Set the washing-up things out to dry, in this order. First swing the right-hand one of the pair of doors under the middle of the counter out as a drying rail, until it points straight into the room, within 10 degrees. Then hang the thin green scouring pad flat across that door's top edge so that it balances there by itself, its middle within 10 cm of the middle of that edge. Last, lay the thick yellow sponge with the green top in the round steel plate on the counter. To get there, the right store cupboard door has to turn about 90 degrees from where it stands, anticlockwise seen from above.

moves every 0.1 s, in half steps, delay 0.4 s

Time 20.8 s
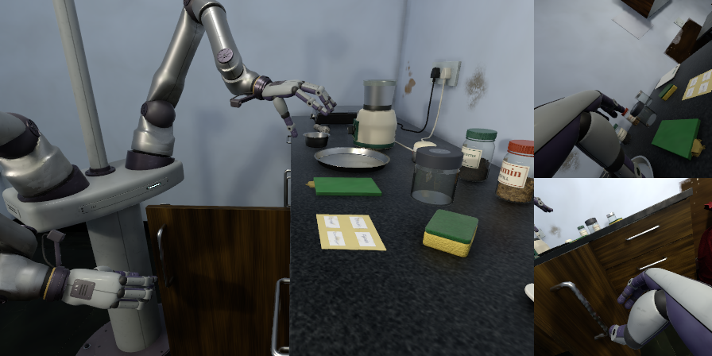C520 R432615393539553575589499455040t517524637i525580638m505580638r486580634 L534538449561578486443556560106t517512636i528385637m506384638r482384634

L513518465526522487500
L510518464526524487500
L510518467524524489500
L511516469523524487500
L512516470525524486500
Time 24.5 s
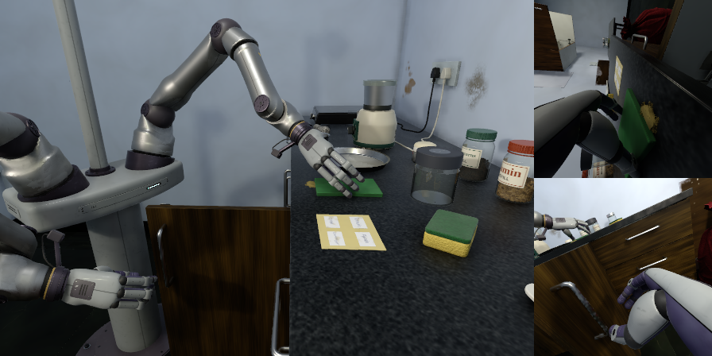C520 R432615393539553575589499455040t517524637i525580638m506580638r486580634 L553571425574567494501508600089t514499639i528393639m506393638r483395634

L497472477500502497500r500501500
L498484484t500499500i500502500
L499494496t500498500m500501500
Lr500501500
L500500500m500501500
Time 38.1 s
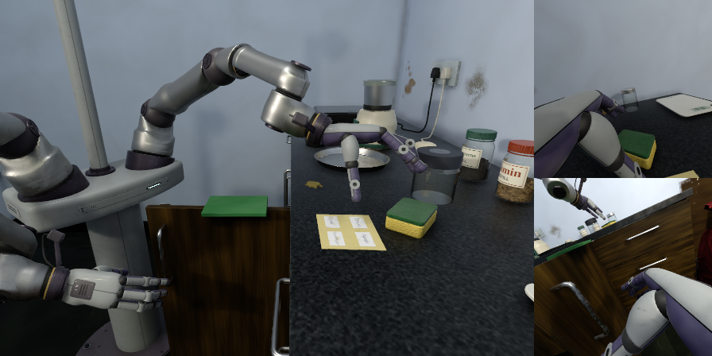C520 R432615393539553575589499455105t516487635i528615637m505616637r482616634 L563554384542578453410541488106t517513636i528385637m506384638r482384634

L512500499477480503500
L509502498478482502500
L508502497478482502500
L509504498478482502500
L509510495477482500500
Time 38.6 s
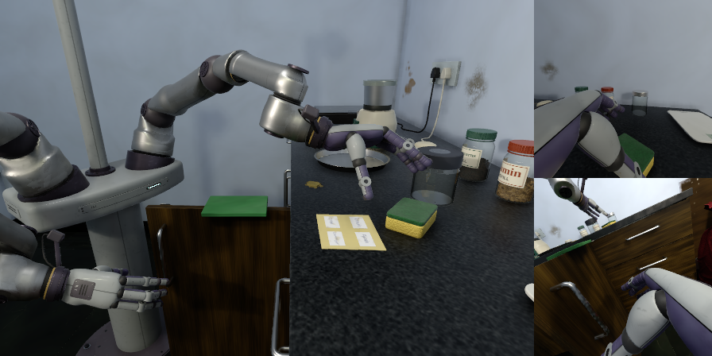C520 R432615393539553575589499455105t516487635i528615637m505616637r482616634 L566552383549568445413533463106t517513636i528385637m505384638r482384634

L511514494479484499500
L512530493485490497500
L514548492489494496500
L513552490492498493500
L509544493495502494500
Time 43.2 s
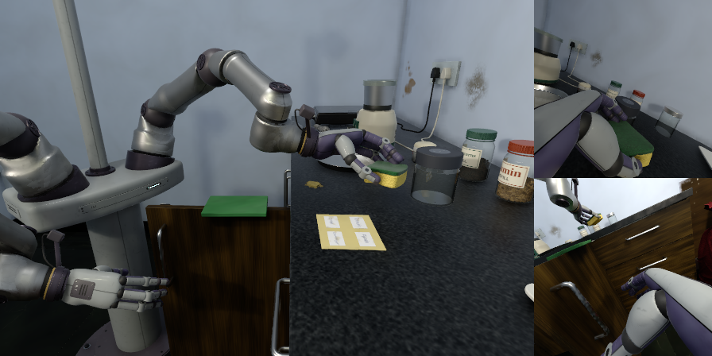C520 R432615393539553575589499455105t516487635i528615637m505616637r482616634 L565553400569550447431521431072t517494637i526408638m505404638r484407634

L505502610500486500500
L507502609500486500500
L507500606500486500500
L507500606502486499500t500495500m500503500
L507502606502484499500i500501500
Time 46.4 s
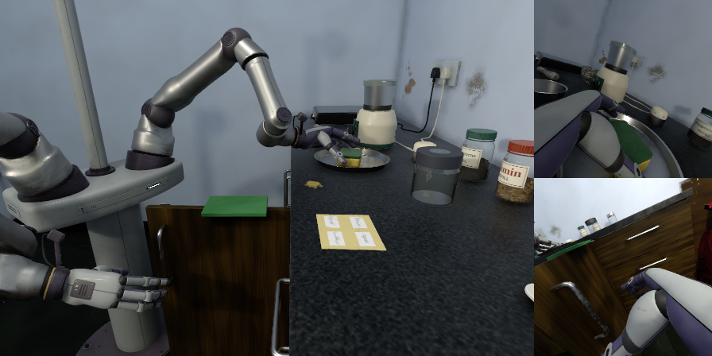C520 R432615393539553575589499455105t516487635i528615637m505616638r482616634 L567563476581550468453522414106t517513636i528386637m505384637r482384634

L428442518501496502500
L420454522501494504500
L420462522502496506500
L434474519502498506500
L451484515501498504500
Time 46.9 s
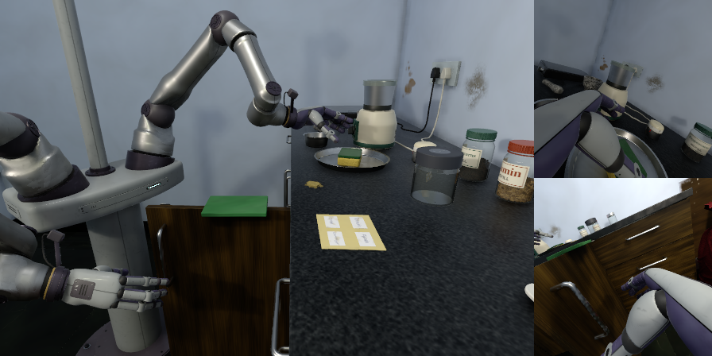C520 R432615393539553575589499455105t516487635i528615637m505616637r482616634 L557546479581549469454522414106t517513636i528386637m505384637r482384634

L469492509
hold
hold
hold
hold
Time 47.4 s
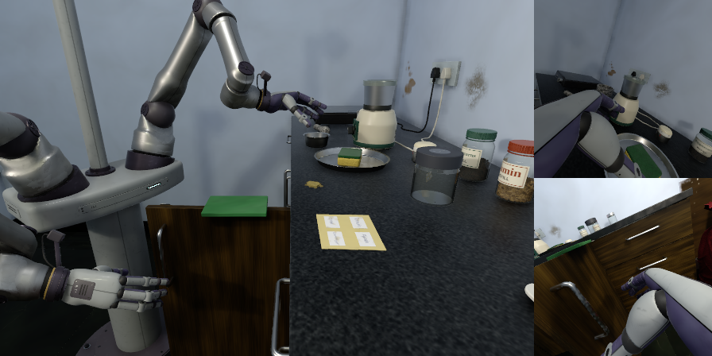C520 R432615393539553575589499455105t516487635i528615637m505616637r482616634 L540538484580553472456521413106t517513636i528386637m505384637r482384634

hold
hold
hold
hold
hold
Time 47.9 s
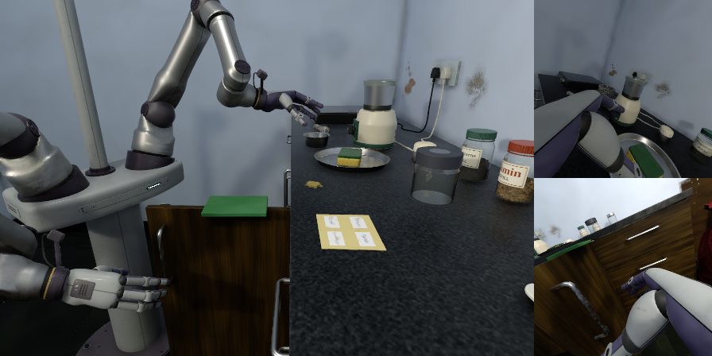C520 R432615393539553575589499455105t516487635i528615637m505616637r482616634 L539538484580553472456521413106t517513636i528386637m506384637r482384634

hold
hold
hold
hold
hold
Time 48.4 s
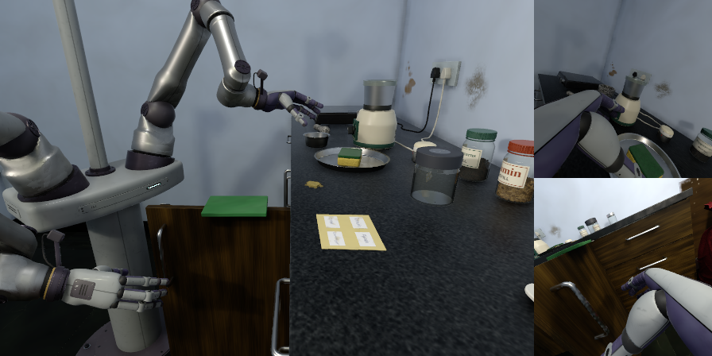C520 R432615393539553575589499455105t516487635i528615637m505616638r482616634 L539538484580553472456521413106t517513636i528386637m506384637r482384634

done
